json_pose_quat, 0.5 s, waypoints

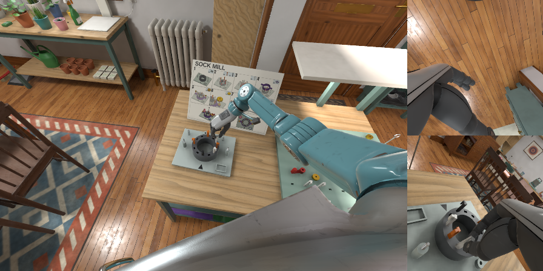R 493 -244 886, 1 6 -100, 7 100 6, 0, tips 16 37 124, 16 60 125, 7 45 62. L -258 381 718, -95 20 -25, -27 -9 96, 96, tips 15 12 123, 21 -106 124, 4 -106 125. Base. Head -21 54. Camera 96 -26 1505, 55 -21 -81, -36 -93 0
{"right": {"position": [0.493, -0.244, 0.886], "rotation": [0.004, 0.037, 0.999, 0.030], "gripper": 0.000, "thumb": [0.016, 0.037, 0.124], "index": [0.016, 0.060, 0.125], "middle": [0.007, 0.045, 0.062]}, "left": {"position": [-0.258, 0.381, 0.718], "rotation": [0.350, 0.539, -0.576, -0.505], "gripper": 0.096, "thumb": [0.015, 0.012, 0.123], "index": [0.021, -0.106, 0.124], "middle": [0.004, -0.106, 0.125]}, "base": [0.000, 0.000, 0.000], "head": [-0.364, 0.942]}

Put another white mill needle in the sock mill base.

{"right": {"position": [0.492, -0.245, 0.873], "rotation": [0.004, 0.037, 0.999, 0.029], "thumb": [0.016, 0.050, 0.120], "index": [0.018, 0.047, 0.121]}}
